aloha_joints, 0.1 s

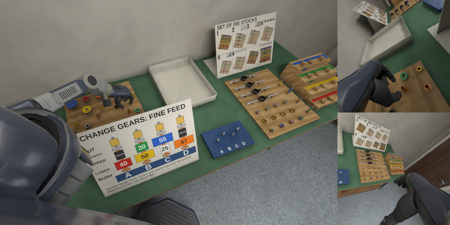R joints 78 80 -44 102 76 -101 13, 433 -401 451, 0 0 -100, 100 0 0, 96, tips 15 -12 123, 21 106 124, 4 106 125, -13 107 122, -28 104 102. L joints 82 66 -107 69 105 -41 -57, 471 424 75, 0 0 -100, -86 51 0, 14, tips 15 -26 125, 15 -67 125, 7 -44 74, -10 -40 66, -22 -39 60. Torso joints 738. Base. Head 24 56. Camera 99 28 738, 52 23 -83, 40 -92 0
[1.431, 1.160, -1.864, 1.212, 1.840, -0.711, -0.990, 0.15, 0.015, -0.026, 0.125, 0.015, -0.067, 0.125, 0.007, -0.044, 0.074, -0.010, -0.040, 0.066, -0.022, -0.039, 0.060, 1.364, 1.392, -0.776, 1.776, 1.334, -1.755, 0.223, 1.00, 0.015, -0.012, 0.123, 0.021, 0.106, 0.124, 0.004, 0.106, 0.125, -0.013, 0.107, 0.122, -0.028, 0.104, 0.102, 0.738, 0.000, 0.000, 0.000, 0.411, 0.970]

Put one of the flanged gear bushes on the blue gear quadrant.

[1.427, 1.154, -1.873, 1.214, 1.822, -0.685, -0.959, 0.15, 0.015, -0.026, 0.124, 0.015, -0.067, 0.125, 0.006, -0.044, 0.074, -0.010, -0.040, 0.066, -0.021, -0.039, 0.059, 1.365, 1.392, -0.775, 1.777, 1.335, -1.756, 0.223, 1.00, 0.015, -0.012, 0.123, 0.021, 0.106, 0.124, 0.004, 0.106, 0.125, -0.013, 0.107, 0.122, -0.028, 0.104, 0.102, 0.738, 0.000, 0.000, 0.000, 0.411, 0.970]
